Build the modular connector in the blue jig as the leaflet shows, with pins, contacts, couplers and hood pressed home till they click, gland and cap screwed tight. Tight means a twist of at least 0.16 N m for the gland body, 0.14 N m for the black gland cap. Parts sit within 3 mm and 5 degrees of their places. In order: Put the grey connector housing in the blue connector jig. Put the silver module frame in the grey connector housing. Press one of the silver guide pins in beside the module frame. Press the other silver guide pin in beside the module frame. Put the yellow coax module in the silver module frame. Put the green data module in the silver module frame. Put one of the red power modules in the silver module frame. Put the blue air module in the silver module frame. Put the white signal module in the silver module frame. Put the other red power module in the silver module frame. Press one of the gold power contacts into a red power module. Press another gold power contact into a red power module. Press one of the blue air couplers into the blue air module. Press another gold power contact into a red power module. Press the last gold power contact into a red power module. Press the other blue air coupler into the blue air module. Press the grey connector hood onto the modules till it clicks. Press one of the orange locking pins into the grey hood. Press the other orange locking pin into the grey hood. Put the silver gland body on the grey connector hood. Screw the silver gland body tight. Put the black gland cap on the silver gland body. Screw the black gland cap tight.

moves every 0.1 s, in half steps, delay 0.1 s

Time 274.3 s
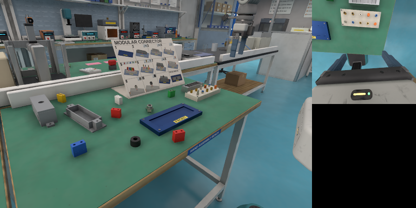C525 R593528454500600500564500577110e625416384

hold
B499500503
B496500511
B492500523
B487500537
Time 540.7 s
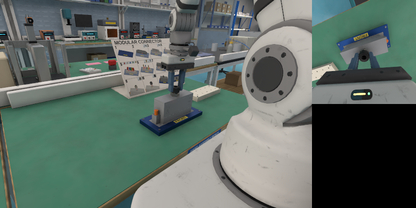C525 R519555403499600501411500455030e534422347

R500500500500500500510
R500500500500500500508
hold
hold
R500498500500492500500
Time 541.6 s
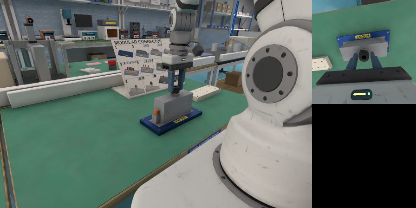C525 R519555403500600500436500423038e533422347

R500500500502386500500
R502500498500386500500
R502500500500386500500
R500500500500386500500
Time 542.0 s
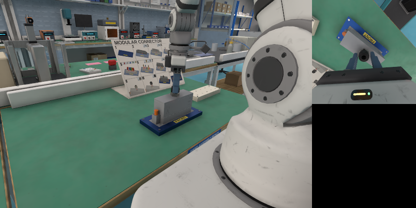C525 R519555402500600501512501401038e534422347

R500500500500386500500
R500500500500386500500
R500498500500388500500
R500498500500388500500
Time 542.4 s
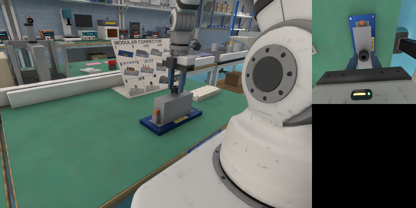C525 R519555403499600501580501441038e534422347

R500500500502386500500
R500500500502386500500
R500500500500386498500
R500500500500386498500
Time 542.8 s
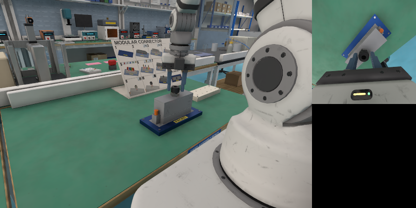C525 R519554403499600501598501517038e534422347

R500500500500386500500
R500500500500386500500
R500498500502386500500
R500500500502388500500
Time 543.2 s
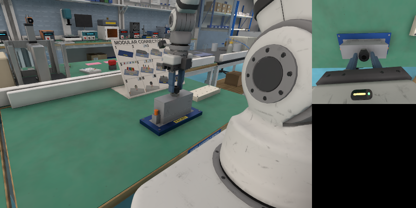C525 R519555403500600500554500584038e533422347

R500500500500388500500
R502500500500386500500
R500500500500386500500
R500500498502394500500
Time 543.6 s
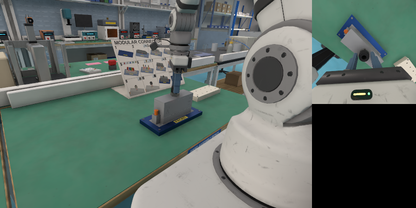C525 R519555403499600501477499597038e534422347

R500500500502432500500
R500498500500472500500
hold
R500500500500500500461
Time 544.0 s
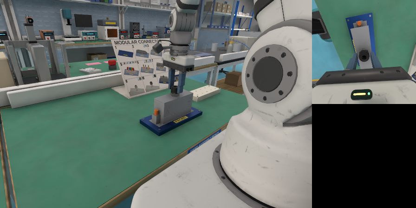C525 R519554403499600501440499580038e534422347

hold
hold
hold
hold
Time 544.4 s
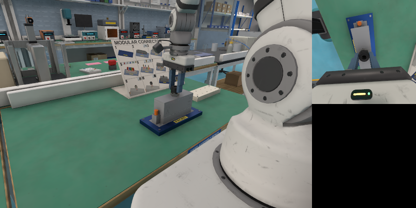C525 R519554403499600501440499580030e534422347

hold
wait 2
R500500500500546500500
R500500500500592500500
R500500500500612500500
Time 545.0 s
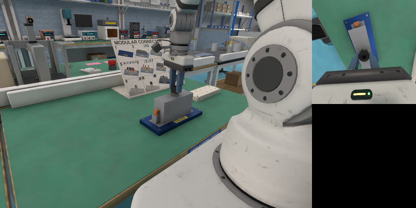C525 R519555403500600501467499595030e533422347

R500500500498612500500
R500500500498614500500
R500500500500614500500
R500500500500614500500
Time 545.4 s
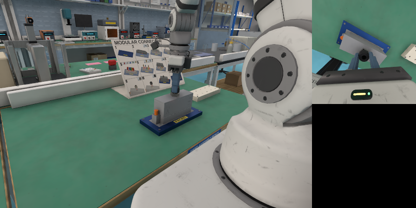C525 R519555403500600501546499589030e533422347

R500500500500614502500
R500500500500614502500
R500500500498614502500
R500500500498614502500
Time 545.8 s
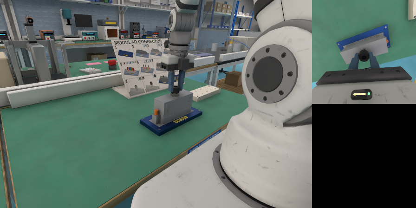C525 R519555403500600501596500528030e533422347

R500500500500614502500
R500500500500614502500
R500500500500614502500
R500500500500614502500
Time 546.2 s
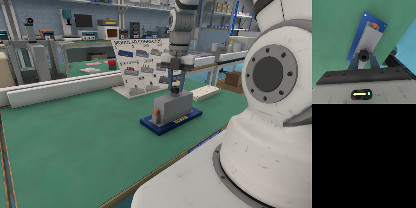C525 R519555403500600501586500449030e533422347

R500500500500614502500
R500500500500614502500
R500500500500614502500
R500500500500614502500
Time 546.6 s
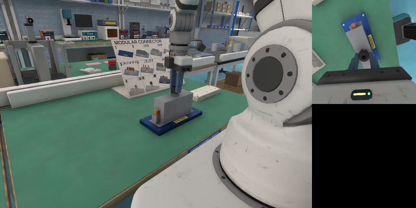C525 R519555403500600500522500402030e533422348

R500500500500612502500
R500500500500612500500
R500500500500614500500
R500500500502614500500
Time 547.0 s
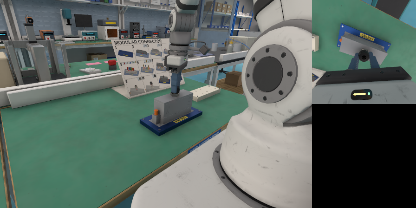C525 R519555403500600500444500417030e533422348

R502500500502606500500
R502500500500568500500
R500500500500528500500
hold
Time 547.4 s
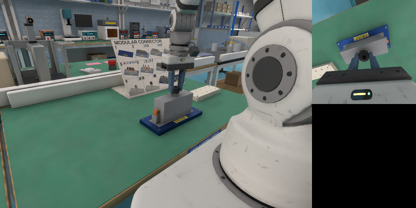C525 R519555403499600500411500455030e533422348

hold
R502500500500498500510
R502500500500500500509
hold
hold
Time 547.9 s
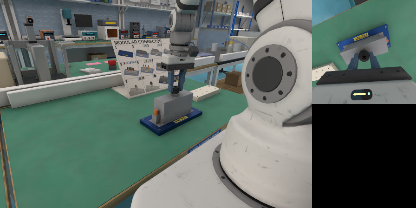C525 R519555403499600500410500455039e534422348

R500500500500492500500
R498500498502454500500
R500498500502412500500
R500498500500390500500
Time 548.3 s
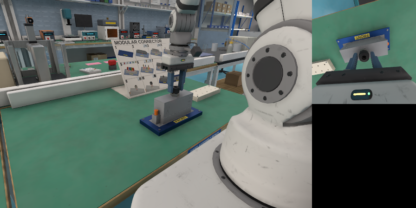C525 R519555403500600501429501430039e533422347

R500500500500388500500
R500500500500388500500
R500500500500386500500
R500500500500386500500
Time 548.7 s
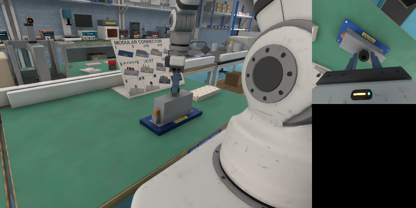C525 R519555403499600501502501400039e534422347

R500500500500386500500
R500500500500386500500
R500500500502386500500
R500500500502386500500
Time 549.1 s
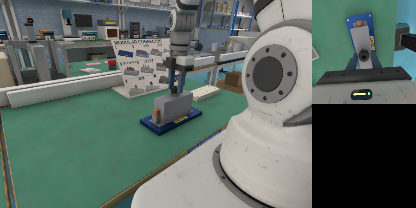C525 R519555403499600501574501433039e534422348

R500498498500388500500
R500498498500388498500
R502500500500386498500
R500500500500386500500
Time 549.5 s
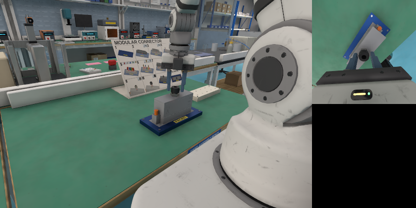C525 R519555402500600501600500507039e533422347

R500500500500386500500
R500500500500386500500
R500500500500386500500
R500500500500388500500
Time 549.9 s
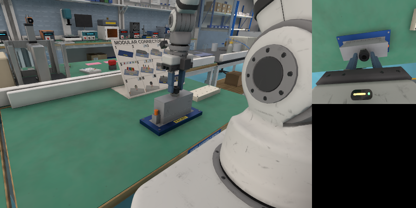C525 R519555402499600500563500578039e533422348

R500500500502388500500
R500500500502386500500
R500500500500386500500
R502500500500386500500
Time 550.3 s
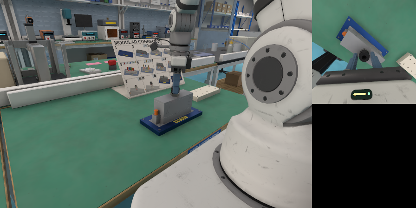C525 R519555403500600501487499599039e533422348

R500500500500394500500
R500498500502432500500
R500498500500472500500
R500500500500496500500
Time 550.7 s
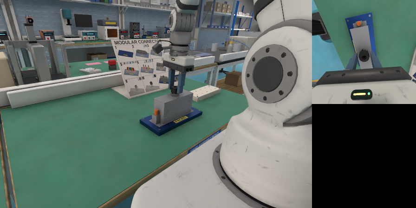C525 R519555403499600501440499580039e534422347

R500500500500500500461
R500500500
hold
hold
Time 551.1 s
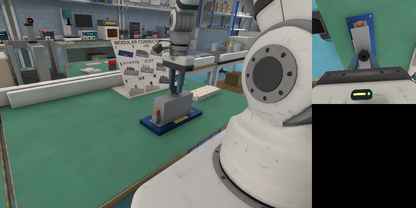C525 R519555403499600501440499580030e533422347

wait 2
R502500500500546500500
R502500500500592500500
R502500500500612500500
R502500500500614500500
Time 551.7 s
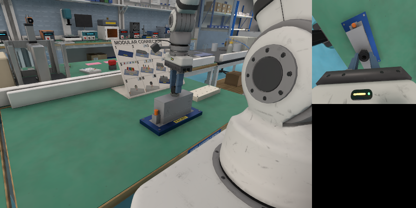C525 R519555403499600501477499597030e533422347

R502500500500614500500
R502500500500614500500
R502500500498614500500
R502500500498614500500
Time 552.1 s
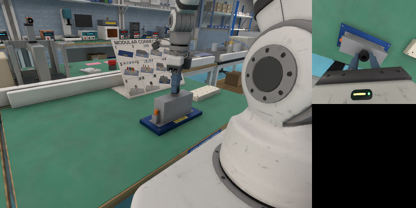C525 R519555403500600501554499584030e533422348

R502500498500614500500
R502500498500614500500
R502500498500614500500
R500500498498616502500
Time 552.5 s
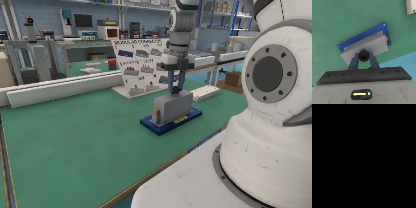C525 R519555403500600501598500518030e533422348

R500500498500614502500
R500500498500614500500
R500500498500614502500
R500500498500614502500
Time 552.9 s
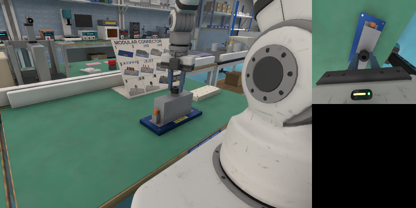C525 R519555403500600501574501433030e533422348

R500500498500614502500
R500500500500614502500
R500500500500614502500
R500500500500614502500
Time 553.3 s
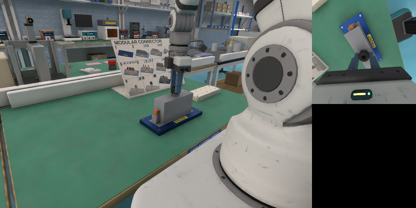C525 R519555403500600501502501400030e533423348

R500500500500614502500
R500500500500614500500
R500500500500614500500
R500500500500606500500
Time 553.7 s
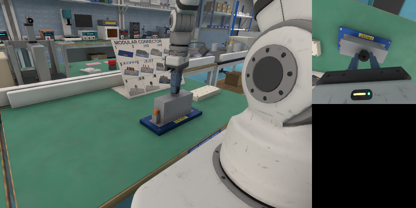C525 R519555403500600500436500423030e533423348

R500500500500568500500
R500500500500526500500
hold
hold
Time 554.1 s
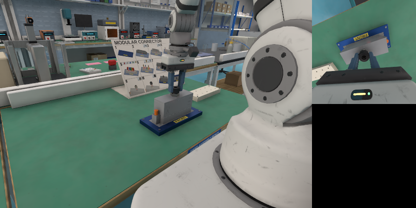C525 R519555403500600500411500455030e533423348

R500500500500500500510
R500500500500500500508
hold
hold
R500500500500476500500
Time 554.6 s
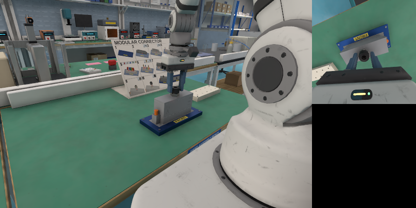C525 R519555403500600500411500455038e533423348

R500500500500434500500
R500498500500400500500
R500498500500388500500
R500500500502386500500
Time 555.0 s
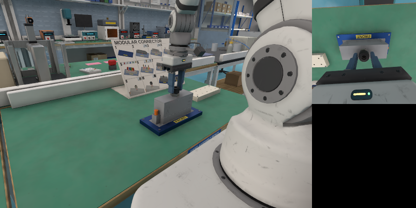C525 R519555403500600500444500417038e533423348

R500500500500386500500
R502500500500386500500
R502500500500388500500
R500500500500388500500
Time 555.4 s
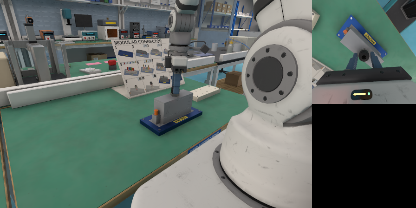C525 R519555403500600501522501402038e533422348

R500500498500386500500
R500500498500386500500
R500500500500386500500
R500498500500386500500
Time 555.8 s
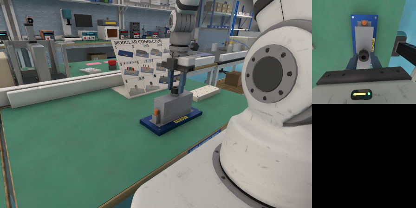C525 R519555403499600501591501458038e533422348

R500500500500386500500
R500500500500388500500
R500500500502388500500
R500500500502386500500
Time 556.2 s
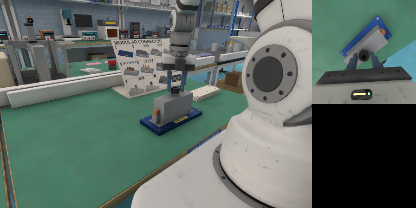C525 R519555403499600500596501527038e533422348

R500498500500386500500
R500500500500386498500
R500500500500386498500
R500500500502386500500
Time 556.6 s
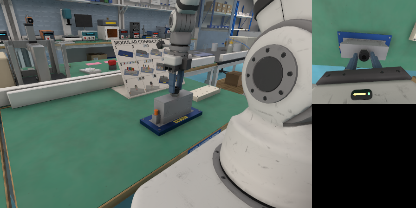C525 R519555403500600501546500589038e533423348

R500498500500388500500
R502500500500388500500
R500500500500386500500
R500500500500410500500
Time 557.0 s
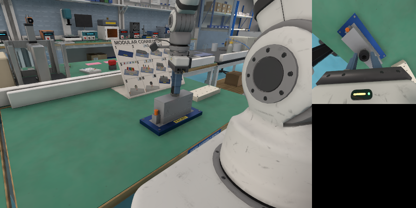C525 R519555403500600500468500595038e533423348

R500498500500454500500
hold
hold
R500500500502500500461
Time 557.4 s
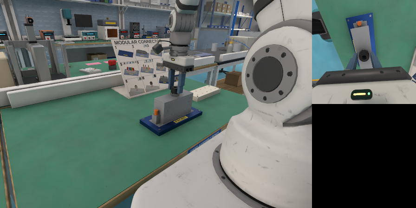C525 R519555403500600500441500580038e533423348

hold
hold
hold
hold
